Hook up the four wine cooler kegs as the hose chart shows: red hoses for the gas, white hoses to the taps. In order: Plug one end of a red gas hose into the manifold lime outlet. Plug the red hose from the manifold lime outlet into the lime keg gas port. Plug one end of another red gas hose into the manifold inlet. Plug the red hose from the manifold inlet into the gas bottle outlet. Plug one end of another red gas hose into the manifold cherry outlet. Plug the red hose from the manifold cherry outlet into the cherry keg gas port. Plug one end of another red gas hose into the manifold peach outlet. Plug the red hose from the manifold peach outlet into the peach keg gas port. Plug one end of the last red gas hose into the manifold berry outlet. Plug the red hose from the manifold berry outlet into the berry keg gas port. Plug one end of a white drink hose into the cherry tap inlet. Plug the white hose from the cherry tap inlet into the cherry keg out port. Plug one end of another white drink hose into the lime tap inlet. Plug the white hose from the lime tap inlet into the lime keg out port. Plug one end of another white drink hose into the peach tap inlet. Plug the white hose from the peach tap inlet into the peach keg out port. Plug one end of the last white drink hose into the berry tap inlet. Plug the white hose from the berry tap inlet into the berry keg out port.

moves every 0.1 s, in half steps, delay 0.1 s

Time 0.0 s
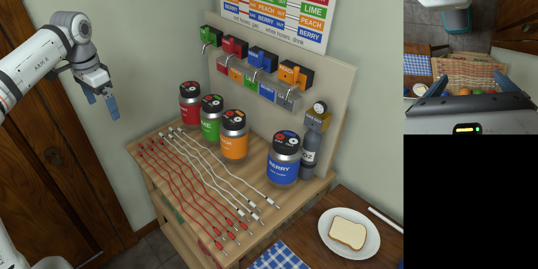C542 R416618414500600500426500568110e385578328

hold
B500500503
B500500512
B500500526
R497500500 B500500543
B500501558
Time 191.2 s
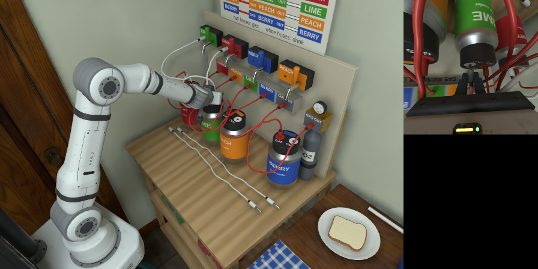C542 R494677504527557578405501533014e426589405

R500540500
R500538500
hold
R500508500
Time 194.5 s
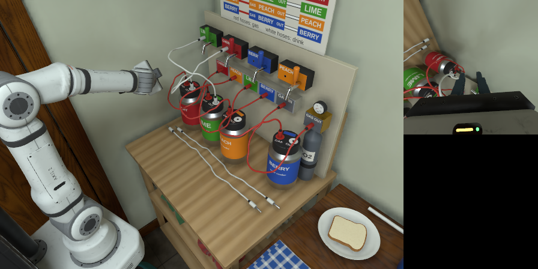C542 R433645494490547588471414543026e394576375

R452636519472514569500
R463638518471518567500
R466636518470522566500
R468636517467524563500
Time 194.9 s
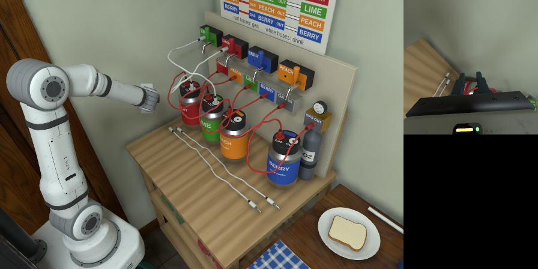C542 R423674498474555580519422560026e405580395

R468636517466524561500
R472632519468526560500
R479626521468526554500
R498612527474528548500
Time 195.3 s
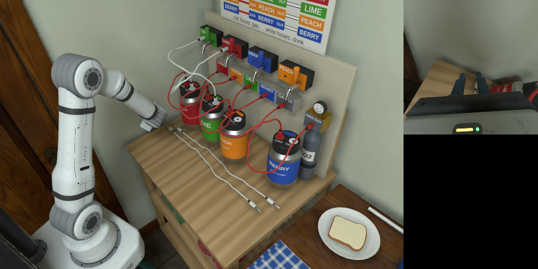C542 R417702502462559572559456567026e416592417

R522588536482528539500
R546564543489524528500
R560548545495516516500
R565542546499508506500
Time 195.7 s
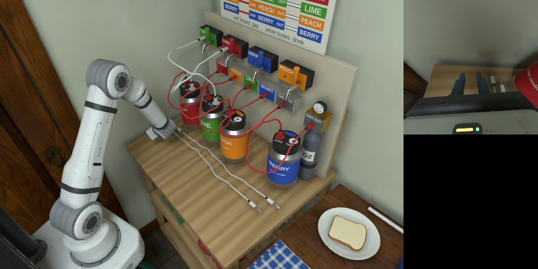C542 R421718509459558571577480560026e423603428

R566540547
R560536545500502500500
R548528536
R531516521
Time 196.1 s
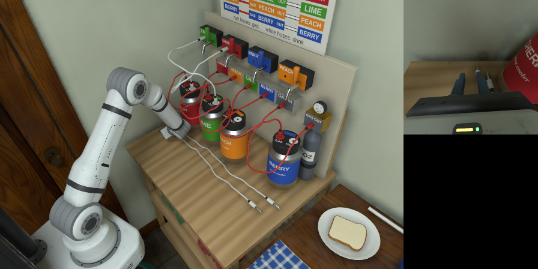C542 R435727520460557572580484557026e433616436

R514506509
hold
hold
R499500498
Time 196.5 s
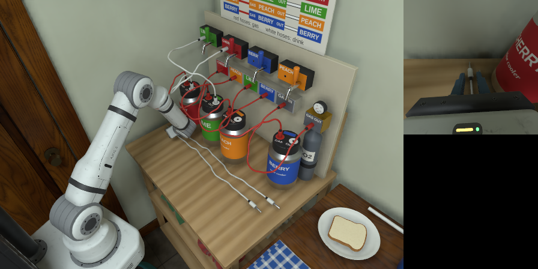C542 R438729522461557572580483557026e434618437

R495504506
R489512521500498500500
R484520532500496500500
R484524532
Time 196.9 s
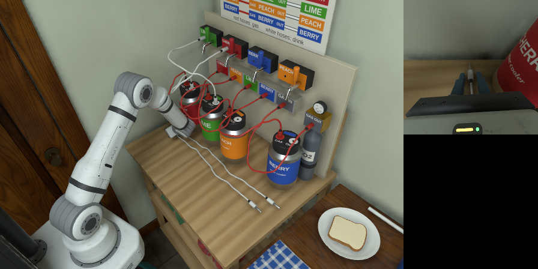C542 R436731525459557571579483558026e433620439

R488524524503498500500
R495526514
R501524504500500500500
hold
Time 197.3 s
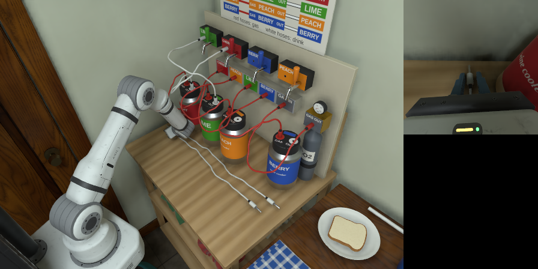C542 R435736529459556572579483559026e433625443

R500502500
R500500500500500500474
hold
hold
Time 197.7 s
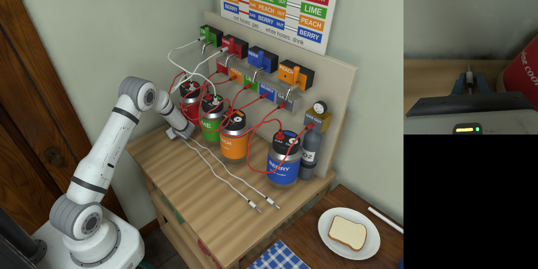C542 R435737529459557571579483559026e434626443

hold
hold
hold
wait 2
R483474488
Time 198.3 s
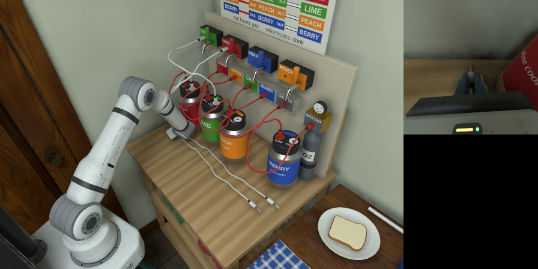C542 R435737529459557571579483559014e434626443

R462448474
R439426463498496504500
R426420459496490511500
R413412458492484516500
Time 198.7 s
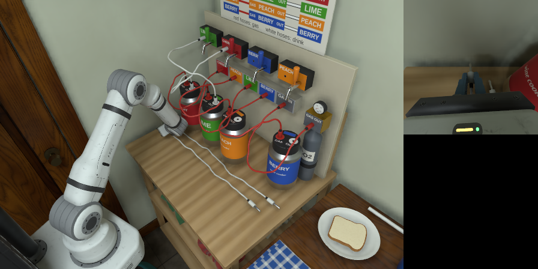C542 R426726523457556570578485560014e429617439

R406404456490480520500
R414392457492478519500
R427382460494478515500
R439372463493478510500
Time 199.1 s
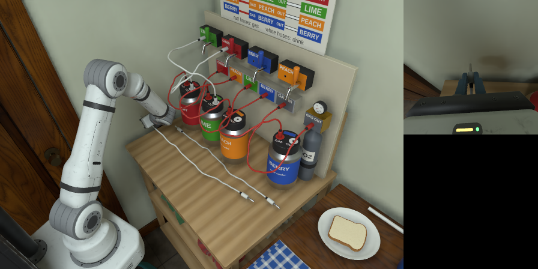C542 R409705515441554561571498571014e420602429

R449368466495478506500
R459366469496480501500
R467366473496482498500
R484362482496486495500
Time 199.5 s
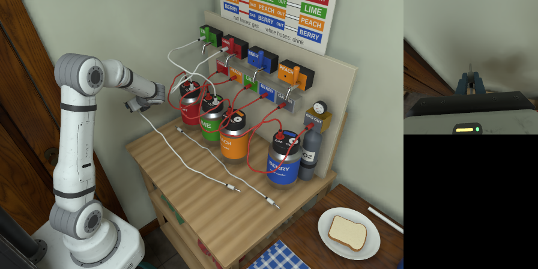C542 R398678507432554550560502580014e410589414

R506364495498492491500
R544374514500510487500
R573388533503530488500
R596406547502542493500
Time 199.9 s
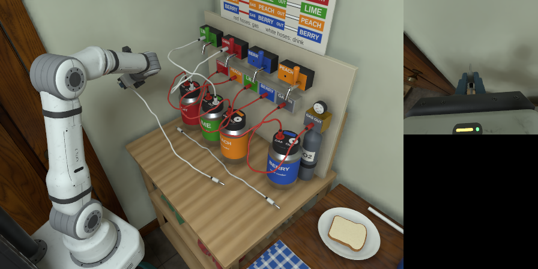C542 R403651508437560550561499579014e405582401

R614424557502548496500
R625440561502550499500
R628448556501552502500
R634452541501554504500
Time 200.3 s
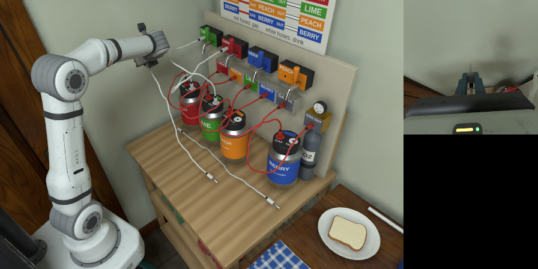C542 R429635520461560570586497551014e408582400

R641456523501556504500
R644466494500556503500
R641474468497556500500
R635484440496554498500
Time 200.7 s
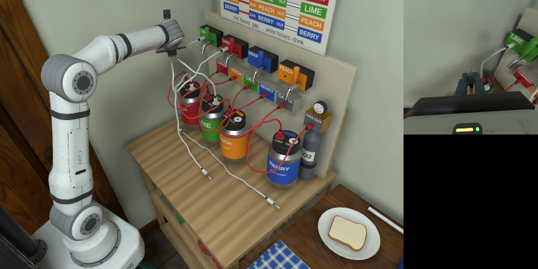C542 R455628521485560579598500519014e411583400

R627494419493554498500
R617502403493554500500
R610506396493554500500
R606508392494552499500
